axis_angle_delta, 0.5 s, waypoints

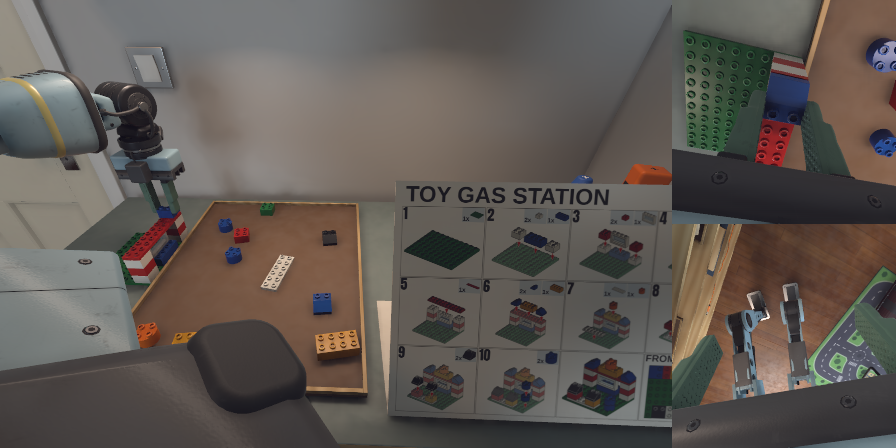R 339 -136 178, 0 0 -100, 0 -100 0, 110. L 220 727 96, 0 0 -100, 77 -64 0, 30. Base. Head 53 34. Camera 182 69 426, 50 66 -57, 80 -60 0

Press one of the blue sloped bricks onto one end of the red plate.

right position: 0.0 0.1 0.0
left position: 0.0 0.1 -0.5; rotation: -0.32 0.94 0.14 0.6; gripper: 0.0
base: 0.0 0.0 0.0
